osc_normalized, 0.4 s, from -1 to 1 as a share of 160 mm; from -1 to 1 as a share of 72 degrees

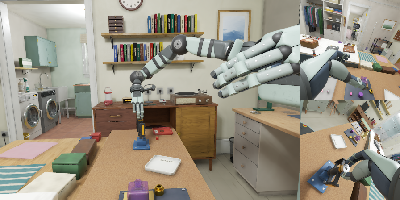R 500 -378 141, 0 1 -100, 13 99 1, 23, tips 12 18 105, 20 54 105, 5 54 105, -8 34 55. L 419 219 330, 29 -83 -48, -95 -30 -4, 81, tips 13 10 103, 18 -89 104, 3 -89 105, -11 -90 102. Base. Camera 593 449 338, -17 -98 -14, -99 17 -2

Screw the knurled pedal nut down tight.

[0.003, -0.014, 0.008, 0.000, -0.002, -0.622, 0.56, 0.003, 0.023, -0.002, 0.001, -0.005, 0.001, 0.000, -0.011, -0.002, 0.000, 0.000, 0.000, -0.003, 0.006, 0.000, 0.000, 0.000, 0.000, -1.00, 0.000, 0.000, 0.000, 0.000, 0.000, 0.000, 0.000, 0.000, 0.000, 0.000, 0.000, 0.000, 0.000, 0.000, 0.000]
